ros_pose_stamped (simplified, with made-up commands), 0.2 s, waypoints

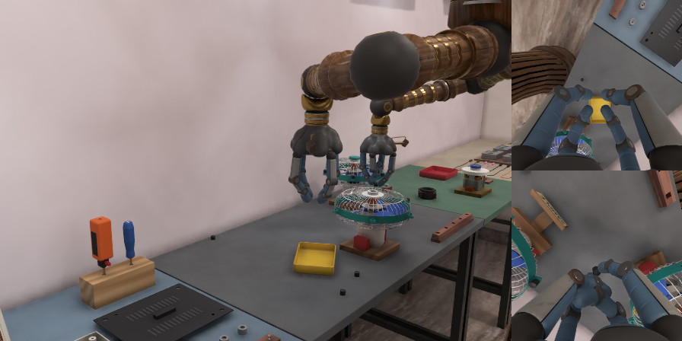R 573 -222 174, 0 2 -100, -16 99 2, 0, tips 0 21 145, 16 0 180, 0 -23 109, -14 -1 179. L 397 422 297, -1 0 -100, 27 96 -1, 29, tips 0 25 179, 24 0 179, 0 -24 179, -24 0 179. Base. Camera -298 1415 653, 65 -72 -24, -74 -67 0
right_pose: {position: {x: 0.5726, y: -0.2219, z: 0.1737}, orientation: {x: -0.082, y: 0.997, z: 0.011, w: 0.001}}
right_gripper: {position: 0.0000}
right_thumb: {thumb_x: 0.0000, thumb_y: 0.0208, thumb_z: 0.1453}
right_index: {index_x: 0.0162, index_y: 0.0002, index_z: 0.1800}
right_middle: {middle_x: 0.0000, middle_y: -0.0234, middle_z: 0.1087}
right_ring: {ring_x: -0.0144, ring_y: -0.0011, ring_z: 0.1785}
left_pose: {position: {x: 0.3973, y: 0.4218, z: 0.2975}, orientation: {x: -0.138, y: -0.990, z: 0.003, w: 0.002}}
left_gripper: {position: 0.0294}
left_thumb: {thumb_x: 0.0000, thumb_y: 0.0247, thumb_z: 0.1786}
left_index: {index_x: 0.0245, index_y: 0.0002, index_z: 0.1788}
left_middle: {middle_x: -0.0003, middle_y: -0.0243, middle_z: 0.1786}
left_ring: {ring_x: -0.0241, ring_y: 0.0003, ring_z: 0.1790}
base: {forward: 0.0000, left: 0.0000, turn_left: 0.000}

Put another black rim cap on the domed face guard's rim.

right_pose: {position: {x: 0.5787, y: -0.1711, z: 0.1831}, orientation: {x: -0.238, y: 0.971, z: 0.014, w: -0.010}}
right_thumb: {thumb_x: 0.0000, thumb_y: 0.0305, thumb_z: 0.1316}
right_index: {index_x: 0.0085, index_y: 0.0000, index_z: 0.1761}
right_middle: {middle_x: 0.0000, middle_y: -0.0257, middle_z: 0.1130}
right_ring: {ring_x: -0.0070, ring_y: -0.0007, ring_z: 0.1745}
left_pose: {position: {x: 0.3974, y: 0.4218, z: 0.2973}, orientation: {x: -0.138, y: -0.990, z: 0.003, w: 0.002}}
left_gripper: {position: 0.0296}
left_index: {index_x: 0.0246, index_y: 0.0001, index_z: 0.1785}
left_middle: {middle_x: -0.0003, middle_y: -0.0247, middle_z: 0.1787}
left_ring: {ring_x: -0.0245, ring_y: 0.0001, ring_z: 0.1787}
